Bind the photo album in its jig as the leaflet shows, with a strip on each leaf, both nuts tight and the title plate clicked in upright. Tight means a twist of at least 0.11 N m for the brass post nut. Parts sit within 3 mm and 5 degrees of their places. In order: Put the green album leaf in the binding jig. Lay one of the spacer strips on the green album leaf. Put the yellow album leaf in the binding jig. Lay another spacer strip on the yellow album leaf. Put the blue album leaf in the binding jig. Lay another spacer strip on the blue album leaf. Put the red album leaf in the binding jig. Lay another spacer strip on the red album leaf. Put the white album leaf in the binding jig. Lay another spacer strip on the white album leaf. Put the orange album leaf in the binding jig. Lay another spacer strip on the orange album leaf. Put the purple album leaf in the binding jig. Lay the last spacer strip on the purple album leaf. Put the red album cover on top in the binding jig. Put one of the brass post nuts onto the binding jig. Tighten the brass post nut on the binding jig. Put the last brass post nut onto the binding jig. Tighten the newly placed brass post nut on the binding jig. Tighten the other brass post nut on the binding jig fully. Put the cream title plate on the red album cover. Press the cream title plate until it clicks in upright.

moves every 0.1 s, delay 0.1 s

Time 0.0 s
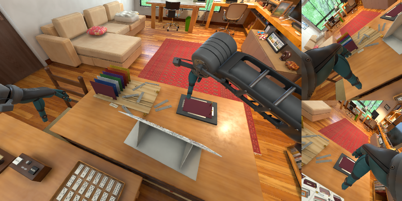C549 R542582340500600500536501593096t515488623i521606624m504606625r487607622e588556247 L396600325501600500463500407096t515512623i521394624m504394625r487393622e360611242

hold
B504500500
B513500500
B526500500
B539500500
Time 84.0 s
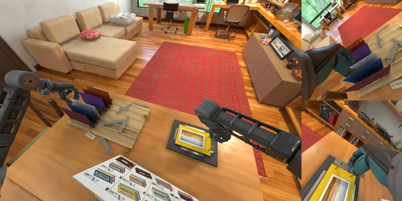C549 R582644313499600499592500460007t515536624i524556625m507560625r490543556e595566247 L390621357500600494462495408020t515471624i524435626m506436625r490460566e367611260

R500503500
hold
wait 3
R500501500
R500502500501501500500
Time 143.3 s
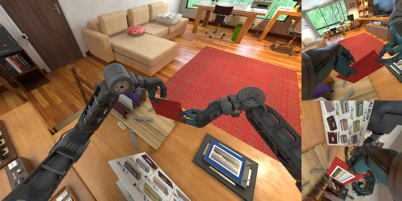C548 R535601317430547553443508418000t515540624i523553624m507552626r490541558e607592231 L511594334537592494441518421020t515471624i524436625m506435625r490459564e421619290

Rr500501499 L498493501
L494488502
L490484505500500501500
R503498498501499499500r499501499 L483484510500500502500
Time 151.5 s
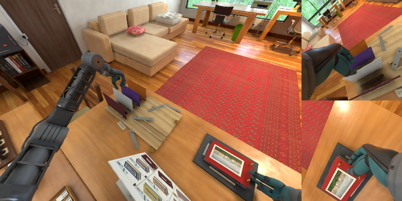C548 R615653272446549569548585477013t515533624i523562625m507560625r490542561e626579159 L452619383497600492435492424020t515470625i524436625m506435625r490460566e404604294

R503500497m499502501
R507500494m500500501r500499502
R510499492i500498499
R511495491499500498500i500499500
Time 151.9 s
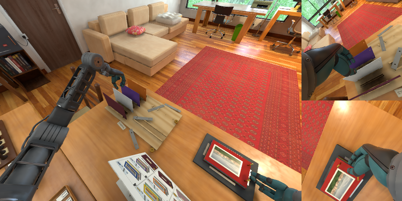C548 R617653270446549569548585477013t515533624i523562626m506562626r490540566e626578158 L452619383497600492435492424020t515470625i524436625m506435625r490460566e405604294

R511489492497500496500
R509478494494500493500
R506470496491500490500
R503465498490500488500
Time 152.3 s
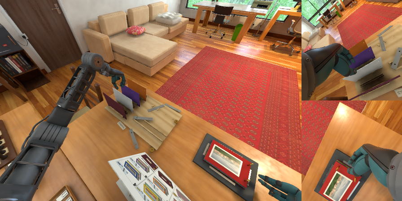C548 R622647267450557566554580472012t515533624i523561626m506561626r490540566e625575156 L452619383497600492435492424020t515470625i524436625m506435625r490460566e405604294

R500467500490500488500
R499474501493500491500
R499483502495500494500
R499492501
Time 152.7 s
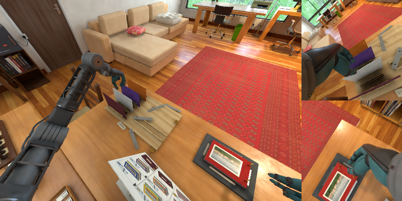C548 R622636266460571558565567463012t515533624i523561626m506561626r490540566e626574157 L452619383497600492435492424020t515470625i524436625m506435625r490460566e405604294

hold
R500500500500500500500
hold
hold
R500497500e500496500 L500497500e498496500
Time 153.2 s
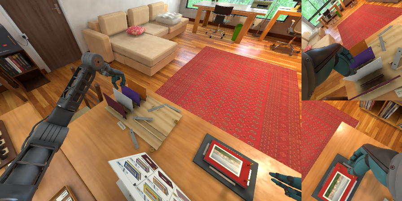C548 R622635266461572557566565462012t515533624i523561626m506561626r490540566e626575158 L452619383497600492435492424020t515470625i524436625m506435625r490460566e404604294

R500491500e500490500 L500491500e498490500
R500483500e500483500 L500483500e499483500
R500479500e500479500 L500478500e500479500
R500474500e500477499 L500473500e501476501
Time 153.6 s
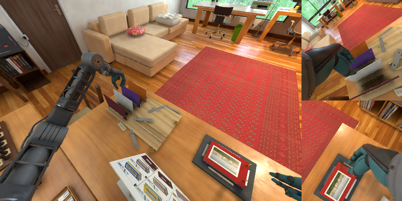C549 R621631267462572557565565462012t515533624i523561626m506561626r490540566e624573159 L453615386497600492435492425020t515470625i524436625m506435625r490460566e403601297

R500474500e500478500 L500474500e501476501
R500477500e500478500 L500477501e500478500
R500478500e500478500 L500478500e500478500
R500477500e500478500 L500478500e500478500
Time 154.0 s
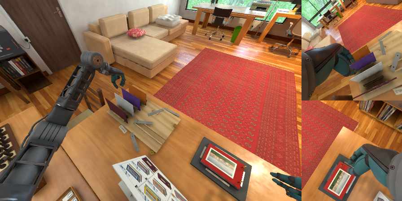C548 R619630266461572557566565462012t515533624i523561626m506561626r490540566e622573158 L449615383497600492435492424020t515470625i524436625m506435625r490460566e401602295

R500478500e500479500 L500478500e500478500
R500479500e500479500 L500479500e500479500
R500480500e500479500 L500479500e500479500
R501479500e500479500 L500479500e500479500
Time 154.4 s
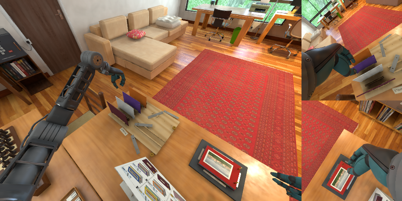C548 R624634269462572558565565461012t515533624i523561626m506561626r490540566e626577161 L456618388497600492434492425020t515470625i524436625m506435625r490460566e406605300

R501479500e500479500 L500480500e500479500
R500479500e500479500 L500480500e500479500
R500480500e500479500 L500480500e500479500
R500483500e500479500 L500482500e500481499
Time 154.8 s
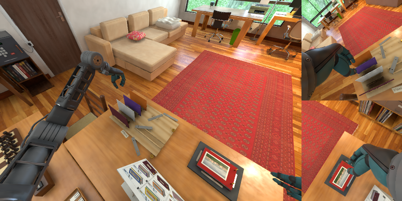C548 R627631270462572557565565462012t515533624i523561626m506561626r490540566e629574162 L458616389497600492435492425020t515470625i524436625m506435625r490460566e409603301

R500488500e500482500 L500488500e499484498
L500495500
hold
hold
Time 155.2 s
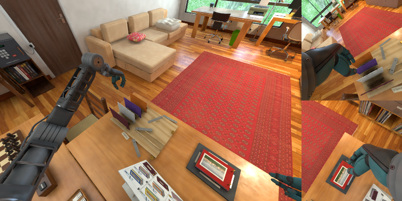C548 R622631266462572557566565462012t515533624i523561626m506561626r490540566e625571158 L453615385497600492435492425020t515470625i524436625m506435625r490460566e404600296

hold
hold
B500500501
B502500508
B505499522
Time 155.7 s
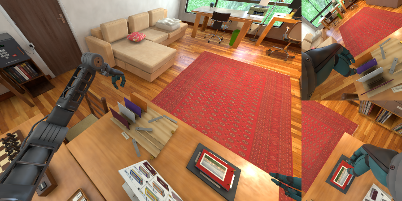C548 R622630266462572557566565462012t515533624i523561626m506561626r490540566e625571158 L453615385497600492435492425020t515470625i524436625m506435625r490460566e404600296

B508497538
B511496552
B513495562
B515493570
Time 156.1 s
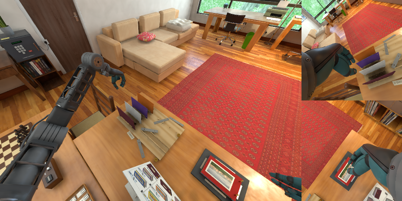C549 R622635270460572556566565463012t515533624i523561626m506561626r490540566e627575162 L450620384497600492437492423020t515470625i524436625m506435625r490460566e403604295

B515492574
B515492574
B514492569
B512492561
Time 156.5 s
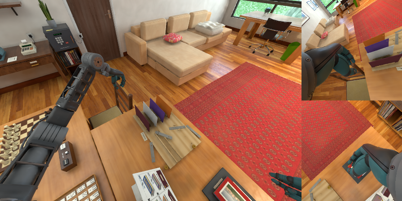C549 R619631269459572556567565464012t515533624i523561626m506561626r490540566e626572161 L446616381497600492438492422020t515470625i524436625m506435625r490460566e400601290

B509493550
B506495537
B503497521
hold
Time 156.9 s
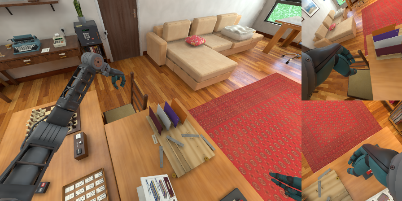C548 R625632270461572556566565463012t515533624i523561626m506561626r490540566e629572162 L453616385497600492436492424020t515470625i524436625m506435625r490460566e406601295

hold
hold
hold
hold
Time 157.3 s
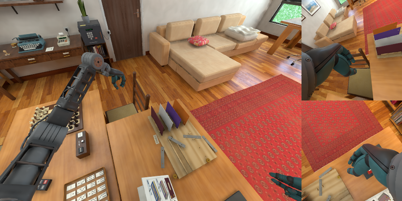C548 R625632268461572557566565462012t515533624i523561626m506561626r490540566e629572160 L455616385497600492435492424020t515470625i524436625m506435625r490460566e407601296

hold
R503501504500498499500t500495500i500505500m500504500
R508502509499496498500
R515504517498492497500
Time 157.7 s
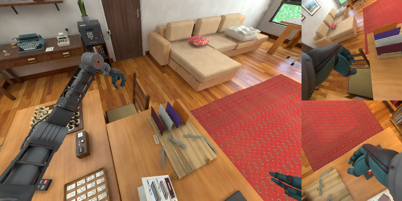C548 R626632269461573556567564463016t515531624i523563626m506563626r490540566e629572160 L455616385497600492435492424020t515470625i524436625m506435625r490460566e407601296

R521507525497489495500m500502500
R524511533497485494500
R524515538496483493500
R521519540496482492500
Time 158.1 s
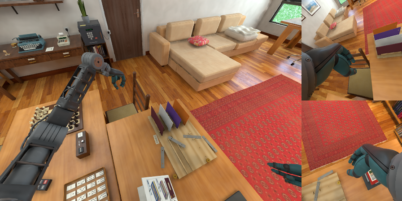C548 R635636280456578546577558474022t515529624i523566626m506566626r490540566e630580171 L455616385497600492435492424020t515470625i524436625m506435625r490460566e407601296

R515522541496482492500
R509525541496482492500
R503527541496483492500
R496529539497483492500
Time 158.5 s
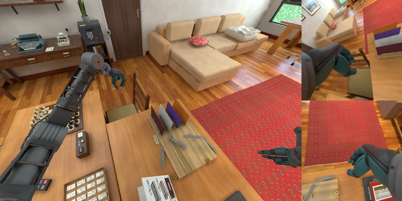C548 R640645296455585529587549492022t515529624i523566626m506566626r490540566e628590191 L455616385497600492435492424020t515470625i524436625m506435625r490460566e407601296

R489532537497482492500
R484532535496482491500
R479533532496482491500
R474533529497482492500
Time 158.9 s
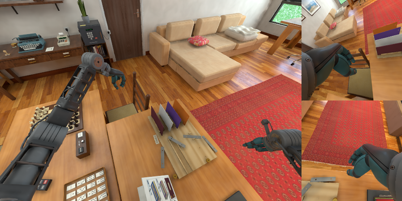C548 R636659311459590513591539513022t515529624i523566626m506566626r490540566e622596209 L455616385497600492435492424020t515470625i524436625m506435625r490460566e407601296

R471533526497482492500
R468532524496482492500
R466530522496483492500
R467527518497485493500
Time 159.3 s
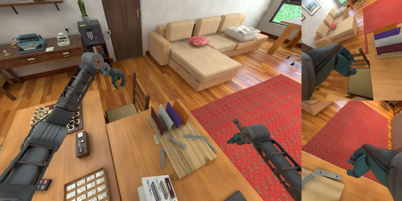C548 R624672321468595498588531535022t515529624i523566626m506566626r490540566e613601222 L455616385497600492435492424020t515470625i524436625m506435625r490460566e407601296

R471523513498487494500
R479517508498490496500
R487510505499494498500
R495504503500497499500
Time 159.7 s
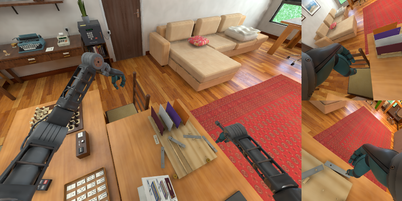C548 R613681325476597489583526549022t515529624i523566626m506566626r490540566e606604230 L455616385497600492435492424020t515470625i524436625m506435625r490460566e407601296

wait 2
R500500500
hold
R498504501
R496508503
